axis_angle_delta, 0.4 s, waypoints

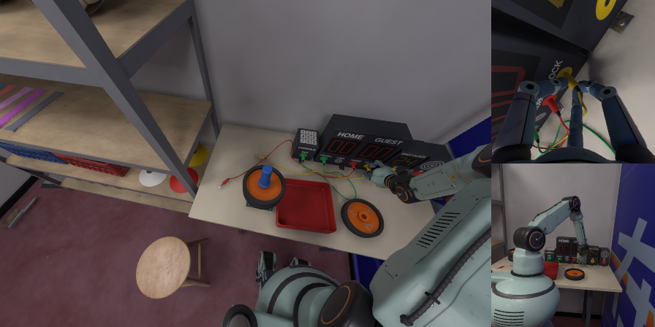R 524 -281 815, 70 1 -71, -71 0 -70, 12, tips 0 -17 145, 7 12 147, -3 11 148. Base. Camera 36 224 1506, 51 10 -86, 20 -98 0

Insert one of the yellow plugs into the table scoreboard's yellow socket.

position: -0.1 0.0 0.1; rotation: -0.31 -0.94 0.17 0.5; gripper: 1.3; thumb: 0.0 -0.3 0.1; index: 0.8 -0.3 -0.2; middle: -1.0 -0.1 -0.2
base: 0.0 0.0 0.0
